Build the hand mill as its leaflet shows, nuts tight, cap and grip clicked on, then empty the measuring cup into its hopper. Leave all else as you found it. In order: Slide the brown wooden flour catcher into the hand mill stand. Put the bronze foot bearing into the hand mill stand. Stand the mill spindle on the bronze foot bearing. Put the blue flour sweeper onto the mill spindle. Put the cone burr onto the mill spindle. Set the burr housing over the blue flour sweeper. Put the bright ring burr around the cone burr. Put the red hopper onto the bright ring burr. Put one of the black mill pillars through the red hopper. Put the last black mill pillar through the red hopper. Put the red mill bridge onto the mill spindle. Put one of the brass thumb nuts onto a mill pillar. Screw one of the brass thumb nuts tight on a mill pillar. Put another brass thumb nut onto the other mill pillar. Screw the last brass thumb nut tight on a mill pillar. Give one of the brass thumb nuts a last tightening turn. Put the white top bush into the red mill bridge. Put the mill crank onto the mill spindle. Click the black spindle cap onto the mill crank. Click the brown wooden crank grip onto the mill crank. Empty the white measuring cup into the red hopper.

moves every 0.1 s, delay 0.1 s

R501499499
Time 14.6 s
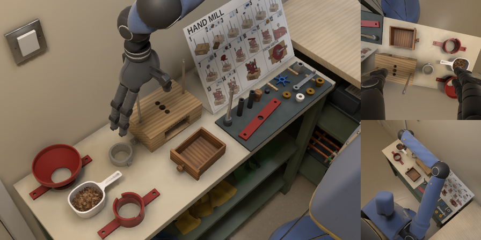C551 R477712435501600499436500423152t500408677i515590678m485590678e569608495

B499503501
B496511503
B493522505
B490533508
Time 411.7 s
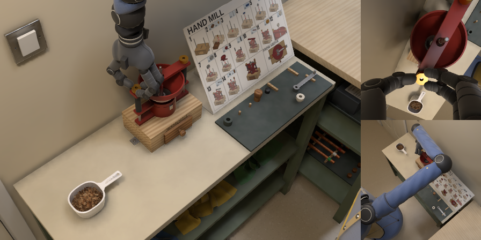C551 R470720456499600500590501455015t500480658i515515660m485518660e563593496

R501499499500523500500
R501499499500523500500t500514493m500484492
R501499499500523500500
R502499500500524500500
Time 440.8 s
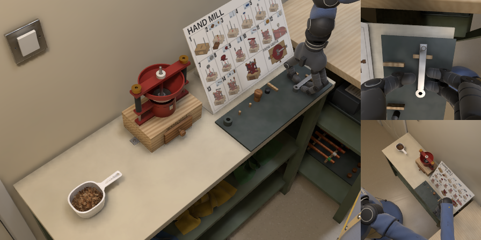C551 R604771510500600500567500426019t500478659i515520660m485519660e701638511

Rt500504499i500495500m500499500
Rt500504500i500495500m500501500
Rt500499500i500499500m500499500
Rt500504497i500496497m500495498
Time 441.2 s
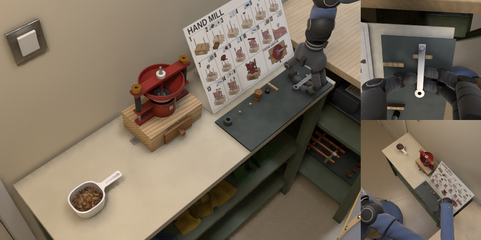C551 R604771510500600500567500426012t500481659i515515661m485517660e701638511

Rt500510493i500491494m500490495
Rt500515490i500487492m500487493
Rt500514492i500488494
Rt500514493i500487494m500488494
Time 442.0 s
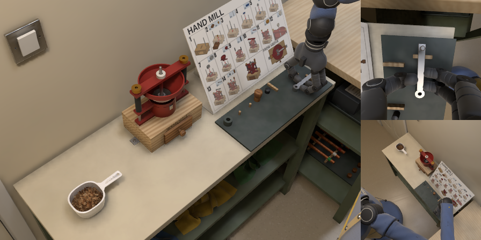C551 R604771510500600500567500426008t500483657i515513660m485514659e701638511

R477471492500494500500
R462471488500490499500
R452470485500483499500
R450469484500478500500
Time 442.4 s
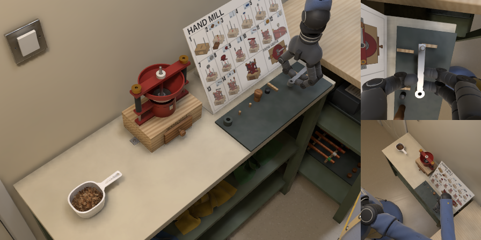C551 R595760507500600500573500432008t500483657i515513660m485514659e694635514

R450468484500475500500
R452468483500474500500
R451468483500473500500
R451468483500472500500e449478508
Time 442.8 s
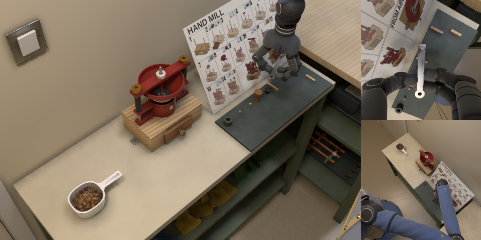C551 R573748501500600500592500462008t500483657i515513660m485514659e673627521

R451468482500472500500e448476505
R451469482500472500500e450477503
R451469482499471500500e450479500
R451469482499470500500e451479498
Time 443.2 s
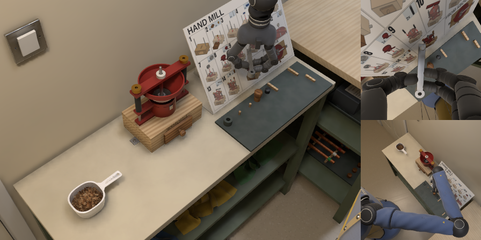C551 R552735494500600501600500503008t500483657i515513660m485514659e650617524

R452471481500470500500e451474495
R452472481500469500500e451472492
R452473482500469500500e452475490
R454474482500470501500e457480489
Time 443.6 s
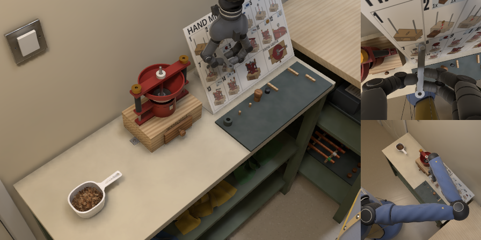C551 R531723487501600500588499547008t500483657i515513660m485514659e627605522

R456477483500470501500e459483488
R457479483500469500500
R457480483500469500500
R457482483500469501500t500513493i500487492
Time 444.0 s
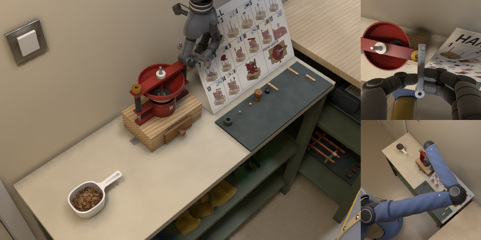C551 R511714480501600500557500582008t500483657i515513660m485514659e607596516

R459485484500469501500
R460487485500470501500e463487482
R459489485500473500500
R459492485501477500500
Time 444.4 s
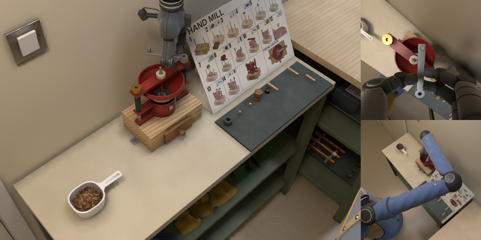C551 R493708474500600500515500599008t500483657i515513659m485514659e590590509

R470499488500487501500
R482504493500496501500
R494503497
hold
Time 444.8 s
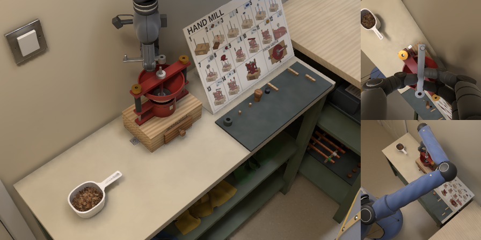C551 R479707469501600500493500600008t500483657i515513659m485514659e578588502

R501498498500500501500
R500498498
hold
hold
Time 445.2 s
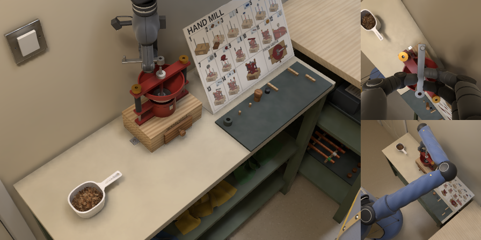C551 R479708469500600500493500600008t500483657i515513659m485514659e577589502

hold
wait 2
R501498499
hold
R501498498
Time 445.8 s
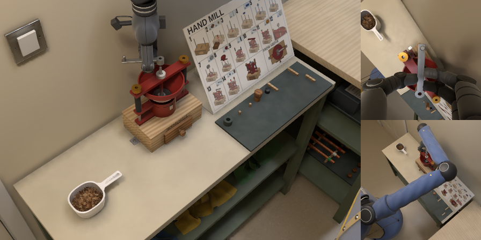C551 R479708469500600500493500600008t500483657i515513659m485514659e577589503

R501498498
hold
hold
R500501500501501501500
R499505501
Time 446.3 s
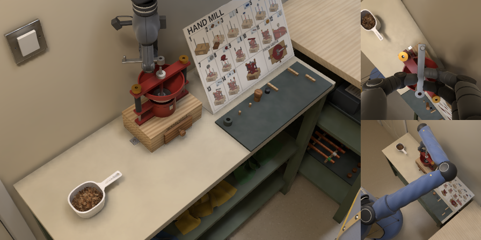C551 R479708469500600500493500600008t500483657i515513659m485514659e578589503

R500507500501501501500
R500506499
hold
hold
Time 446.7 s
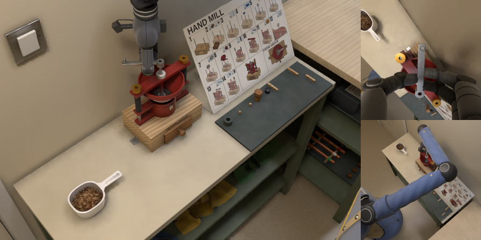C551 R478711470499600501494499600008t500483657i515513659m485514659e577590503

hold
R501499498
hold
R500500498
R500500499
